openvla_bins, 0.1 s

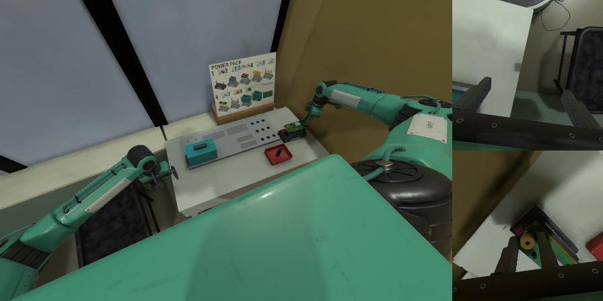R 473 -175 882, 0 55 84, -26 81 -53, 29. L -284 141 685, 0 55 83, -91 34 -23, 110. Base. Camera 1494, 0 -55 -83

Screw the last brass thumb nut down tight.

128 128 128 128 128 128 5 128 128 128 128 128 128 255 128 128 128
